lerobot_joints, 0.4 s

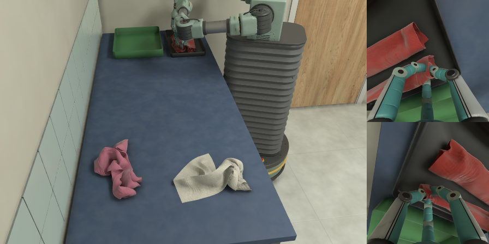R joints 81 40 -80 86 -135 110 79, 573 -246 48, 6 2 -100, -35 93 0, 1, tips 0 -4 147, 8 8 146, -8 5 148. L joints 81 10 -82 93 -144 120 151, 492 -17 48, 7 2 -100, -35 93 0, 2, tips 0 5 146, 11 -6 145, -5 -6 148. Torso joints 340. Base. Camera 82 1796 874, 17 -78 -61, -98 -21 0
{"right_j1.pos": 81.0, "right_j2.pos": 39.7, "right_j3.pos": -79.7, "right_j4.pos": 86.1, "right_j5.pos": -134.9, "right_j6.pos": 110.2, "right_j7.pos": 79.1, "right_grip.pos": 1, "right_thumb_x.pos": 0.0, "right_thumb_y.pos": -4.3, "right_thumb_z.pos": 146.6, "right_index_x.pos": 7.9, "right_index_y.pos": 7.5, "right_index_z.pos": 146.4, "right_middle_x.pos": -8.3, "right_middle_y.pos": 5.5, "right_middle_z.pos": 147.5, "left_j1.pos": 80.8, "left_j2.pos": 9.7, "left_j3.pos": -82.2, "left_j4.pos": 92.5, "left_j5.pos": -144.1, "left_j6.pos": 120.0, "left_j7.pos": 151.1, "left_grip.pos": 1, "left_thumb_x.pos": 0.0, "left_thumb_y.pos": 5.5, "left_thumb_z.pos": 145.9, "left_index_x.pos": 11.2, "left_index_y.pos": -6.1, "left_index_z.pos": 145.2, "left_middle_x.pos": -4.8, "left_middle_y.pos": -6.5, "left_middle_z.pos": 147.9, "t1.pos": 339.7, "forward.pos": 0.0, "left.pos": 0.0, "turn_left.pos": 0.0}

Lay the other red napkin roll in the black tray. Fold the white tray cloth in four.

{"right_j1.pos": 81.4, "right_j2.pos": 34.7, "right_j3.pos": -83.3, "right_j4.pos": 76.6, "right_j5.pos": -133.5, "right_j6.pos": 112.6, "right_j7.pos": 73.9, "right_grip.pos": 36, "right_thumb_x.pos": 0.0, "right_thumb_y.pos": 29.5, "right_thumb_z.pos": 118.5, "right_index_x.pos": -30.7, "right_index_y.pos": -17.6, "right_index_z.pos": 105.6, "right_middle_x.pos": 32.6, "right_middle_y.pos": -18.5, "right_middle_z.pos": 103.9, "left_j1.pos": 77.9, "left_j2.pos": 9.7, "left_j3.pos": -80.8, "left_j4.pos": 86.0, "left_j5.pos": -140.2, "left_j6.pos": 117.9, "left_j7.pos": 145.9, "left_grip.pos": 34, "left_thumb_x.pos": 0.0, "left_thumb_y.pos": -26.3, "left_thumb_z.pos": 120.1, "left_index_x.pos": -26.6, "left_index_y.pos": 15.8, "left_index_z.pos": 109.3, "left_middle_x.pos": 35.0, "left_middle_y.pos": 20.4, "left_middle_z.pos": 102.0, "t1.pos": 339.7, "forward.pos": 0.0, "left.pos": -0.1, "turn_left.pos": 0.0}
